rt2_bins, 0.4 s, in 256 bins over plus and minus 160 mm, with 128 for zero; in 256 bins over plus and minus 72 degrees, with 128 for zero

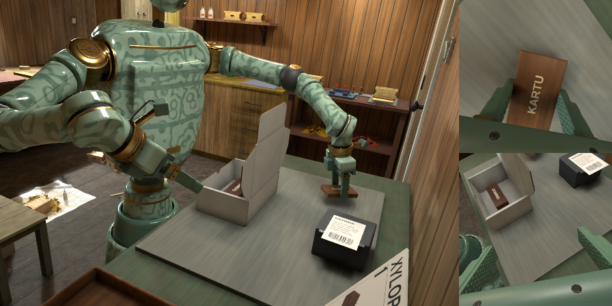R 508 -286 225, 11 75 -65, 99 -13 1, 110. L 629 265 52, 11 14 -98, 76 -65 0, 56. Base. Camera 973 -686 519, -60 71 -37, 75 66 7

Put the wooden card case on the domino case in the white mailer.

0 128 128 128 128 128 128 0 89 166 137 124 131 100 147 128 128 128
